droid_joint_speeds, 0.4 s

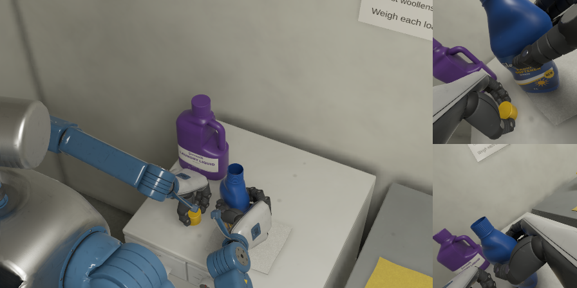R joints -13 42 -16 134 -5 -41 116, 614 -199 999, 56 72 -41, 79 -61 0, 59, tips 22 29 176, 30 110 178, 6 110 178, -17 106 173, -39 107 155. L joints 62 21 -93 113 24 -88 91, 601 -71 880, 0 0 -100, -100 5 0, 40, tips 21 -33 177, 34 -93 179, 9 -96 177, -14 -57 87, -30 -57 78. Torso joints 471. Camera -392 -708 2354, 61 34 -71, 47 -88 -2

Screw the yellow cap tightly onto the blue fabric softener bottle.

[0.00, 0.00, 0.00, 0.00, 0.00, 0.00, 0.00, 0.67, 0.000, 0.000, 0.000, 0.000, 0.000, 0.000, 0.000, 0.000, 0.000, 0.000, 0.000, 0.000, 0.000, 0.000, 0.000, 0.02, -0.03, 0.08, 0.05, 0.06, -0.18, 0.07, 0.81, 0.004, -0.010, -0.003, -0.002, 0.007, -0.002, 0.001, 0.004, 0.001, 0.001, -0.004, -0.013, -0.003, -0.004, -0.011, 0.000]
